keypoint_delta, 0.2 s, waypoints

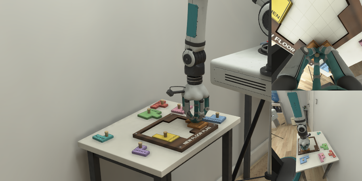R 192 711 1646, 0 100 0, 75 0 66, 9, tips 0 -11 146, 12 -4 146, 8 10 146, -7 10 146, -11 -4 146. Base. Camera 752, -2 33 94, 100 6 0

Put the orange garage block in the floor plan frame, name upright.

R501504500506501505493501494t500505497i491503495m495493495r504493496l509503495 B501500500
